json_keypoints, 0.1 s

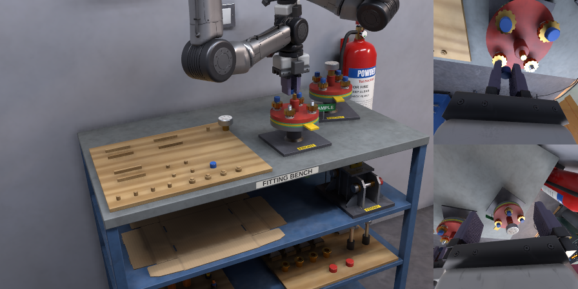R 417 -243 291, 10 -13 -99, 43 -89 16, 94. L 119 -49 188, 0 0 -100, -7 -100 0, 18. Base. Camera -942 685 609, 83 -37 -42, -44 -90 -6
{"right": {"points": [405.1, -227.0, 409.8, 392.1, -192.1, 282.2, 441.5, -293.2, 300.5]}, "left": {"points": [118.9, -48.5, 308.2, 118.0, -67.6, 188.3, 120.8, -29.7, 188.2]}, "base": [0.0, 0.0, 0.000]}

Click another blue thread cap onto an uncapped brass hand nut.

{"right": {"points": [405.1, -227.1, 410.0, 392.2, -192.1, 282.5, 441.5, -293.2, 300.7]}, "left": {"points": [104.7, -92.8, 307.2, 104.4, -103.3, 187.3, 105.9, -83.4, 187.2]}, "base": [0.0, -0.1, 0.000]}
